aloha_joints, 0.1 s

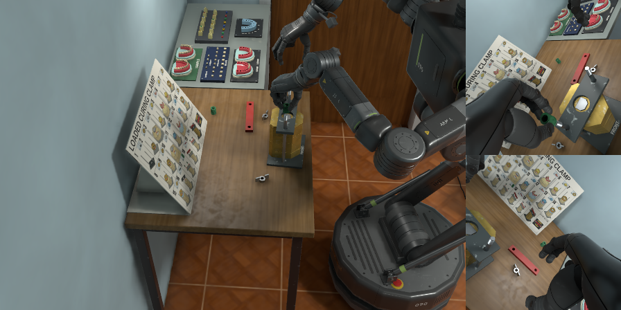R joints 117 60 -102 129 70 -76 72, 432 -211 251, 0 0 -100, 100 0 0, 62, tips 15 8 124, 24 85 126, 7 85 125, -10 40 66, -21 39 59. L joints 90 29 -73 100 75 -71 24, 499 9 244, 0 0 -100, -68 73 0, 11, tips 15 -35 124, 24 -61 126, 6 -60 125, -10 -43 56, -22 -42 51. Torso joints 282. Base. Camera 804 1169 1219, -9 -71 -70, -99 15 -3
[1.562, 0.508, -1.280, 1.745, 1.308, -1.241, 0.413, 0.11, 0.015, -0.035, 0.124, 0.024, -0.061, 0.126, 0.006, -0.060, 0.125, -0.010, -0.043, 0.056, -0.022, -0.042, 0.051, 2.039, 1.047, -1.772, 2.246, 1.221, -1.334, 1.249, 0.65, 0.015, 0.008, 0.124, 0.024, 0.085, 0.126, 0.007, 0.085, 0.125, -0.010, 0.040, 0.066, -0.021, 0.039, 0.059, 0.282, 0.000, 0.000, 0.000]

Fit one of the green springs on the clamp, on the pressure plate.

[1.554, 0.507, -1.282, 1.745, 1.305, -1.235, 0.404, 0.00, 0.017, -0.048, 0.120, 0.023, -0.053, 0.123, 0.006, -0.055, 0.123, -0.010, -0.042, 0.056, -0.021, -0.041, 0.051, 2.039, 1.048, -1.772, 2.247, 1.222, -1.334, 1.249, 0.66, 0.015, 0.008, 0.124, 0.024, 0.085, 0.125, 0.006, 0.086, 0.125, -0.010, 0.040, 0.065, -0.021, 0.039, 0.059, 0.282, 0.000, 0.000, 0.000]
